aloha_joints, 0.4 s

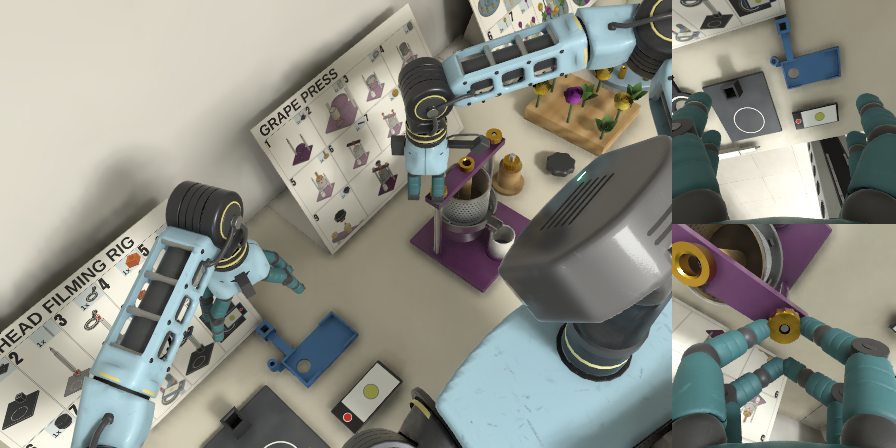R joints 118 29 -111 102 -67 80 105, 444 -82 207, 0 0 -100, -78 63 0, 19, tips 17 -17 130, 19 18 131, -19 4 125, -19 -6 126. L joints 118 66 -100 118 -73 98 -38, 401 256 253, 0 0 -100, 0 -100 0, 112, tips 19 66 131, 19 -66 131, -19 -66 131, -19 66 131. Torso joints 654. Base. Camera -52 271 1014, 53 -20 -82, -51 -85 -13
[2.061, 1.152, -1.750, 2.060, -1.269, 1.716, -0.659, 1.00, 0.019, 0.066, 0.131, 0.019, -0.066, 0.131, -0.019, -0.066, 0.131, -0.019, 0.066, 0.131, 2.068, 0.513, -1.938, 1.786, -1.170, 1.388, 1.832, 0.17, 0.017, -0.017, 0.130, 0.019, 0.018, 0.131, -0.019, 0.004, 0.125, -0.019, -0.006, 0.126, 0.654, 0.000, 0.000, 0.000]

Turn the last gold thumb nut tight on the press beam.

[2.060, 1.151, -1.750, 2.060, -1.269, 1.715, -0.658, 1.00, 0.019, 0.066, 0.131, 0.019, -0.066, 0.131, -0.019, -0.066, 0.131, -0.019, 0.066, 0.131, 2.087, 0.517, -1.959, 1.782, -1.157, 1.377, 2.048, 0.04, 0.018, 0.009, 0.116, 0.020, -0.023, 0.102, -0.019, -0.020, 0.107, -0.019, 0.019, 0.108, 0.655, 0.000, 0.000, 0.000]
